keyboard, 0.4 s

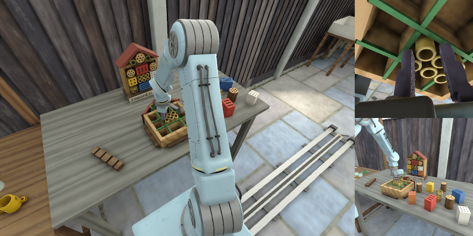R -69 619 573, -1 100 0, 22 0 98, 28. Base. Camera 716, 0 74 67, 100 0 0

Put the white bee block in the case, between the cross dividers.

> d1 r24 w1
